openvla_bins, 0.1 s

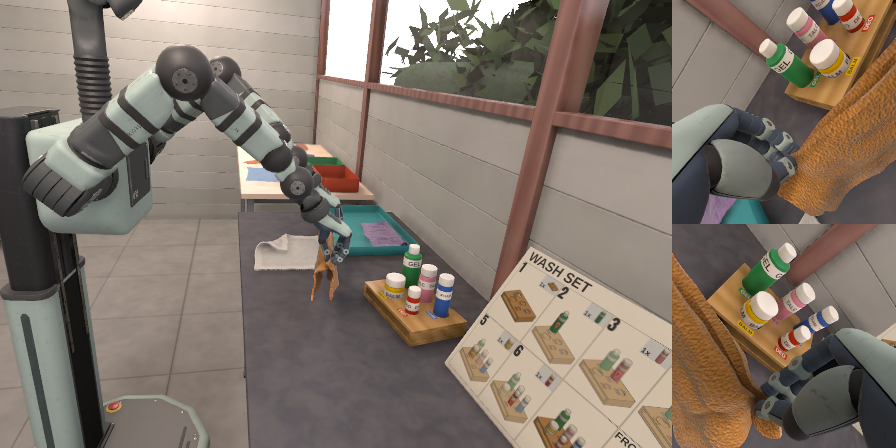R -5 76 964, -9 93 35, 98 1 22, 0, tips 13 25 104, 18 38 104, 4 35 104, -10 38 102. L -26 8 1141, -9 94 33, -100 -7 -5, 0, tips 12 -46 99, 19 -56 106, 3 -58 105, -10 -51 102. Base. Camera 578, 8 -94 -34

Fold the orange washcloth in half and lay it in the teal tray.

132 125 130 128 128 128 0 128 128 128 128 128 128 128 128 128 128 128 128 133 125 130 128 128 128 0 128 128 128 128 128 128 128 128 128 128 128 128 128 128 128
